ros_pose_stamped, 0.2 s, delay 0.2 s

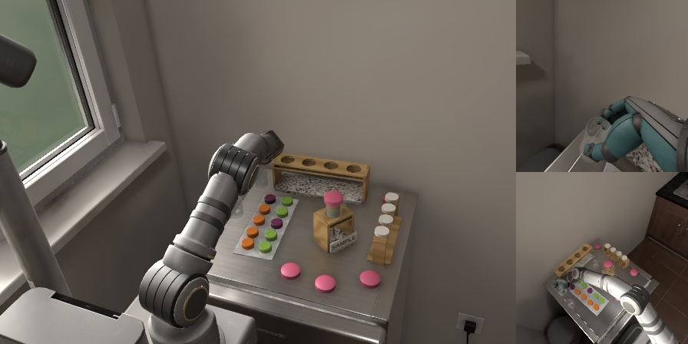R 656 136 113, -8 48 -87, 98 18 1, 35, tips 13 14 104, 17 61 105, 3 62 105. Base. Camera -424 -435 906, 75 37 -55, 39 -92 -8
pose: {position: {x: 0.6555, y: 0.1358, z: 0.1134}, orientation: {x: -0.617, y: -0.745, z: -0.167, w: 0.191}}
gripper: {position: 0.0345}
thumb: {thumb_x: 0.0128, thumb_y: 0.0141, thumb_z: 0.1044}
index: {index_x: 0.0173, index_y: 0.0609, index_z: 0.1051}
middle: {middle_x: 0.0028, middle_y: 0.0616, middle_z: 0.1046}
base: {forward: 0.0000, left: 0.0000, turn_left: 0.000}

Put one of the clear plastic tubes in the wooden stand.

pose: {position: {x: 0.6892, y: 0.0844, z: 0.1534}, orientation: {x: -0.723, y: -0.633, z: -0.214, w: 0.173}}
gripper: {position: 0.0193}
thumb: {thumb_x: 0.0158, thumb_y: 0.0482, thumb_z: 0.0928}
index: {index_x: 0.0174, index_y: 0.0379, index_z: 0.0981}
middle: {middle_x: 0.0041, middle_y: 0.0476, middle_z: 0.1007}
base: {forward: 0.0001, left: 0.0001, turn_left: 0.000}
